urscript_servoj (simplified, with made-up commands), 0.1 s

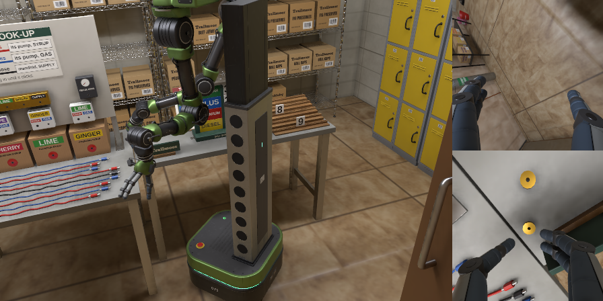R joints -38 19 60 -19 -42 -150, 535 101 800, 0 0 -100, -95 -30 0, 40, tips 0 -29 145, 12 28 146, -12 28 147. L joints 89 -17 121 0 -107 -1, 86 563 919, 1 59 -81, -2 -81 -59, 126, tips 0 75 145, 12 -74 147, -12 -74 147. Torso joints 727. Base. Camera -850 1361 1760, 47 -73 -49, -86 -51 -6
right: servoj([-0.6580, 0.3363, 1.0385, -0.3335, -0.7323, -2.6147])
right: rq_move(174)
right: set_thumb([0.000, -0.029, 0.145])
right: set_index([0.012, 0.028, 0.146])
right: set_middle([-0.012, 0.028, 0.147])
left: servoj([1.5620, -0.3007, 2.1038, 0.0032, -1.8715, -0.0118])
left: rq_move(0)
left: set_thumb([0.000, 0.075, 0.145])
left: set_index([0.012, -0.074, 0.147])
left: set_middle([-0.012, -0.074, 0.147])
set_torso([0.727])
set_base([0.000, 0.000, 0.0000])

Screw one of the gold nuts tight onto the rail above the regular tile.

right: servoj([-0.6507, 0.3474, 0.9731, -0.3487, -0.6786, -2.5970])
right: rq_move(175)
right: set_index([0.012, 0.028, 0.147])
right: set_middle([-0.012, 0.029, 0.146])
set_base([0.000, 0.000, -0.0001])
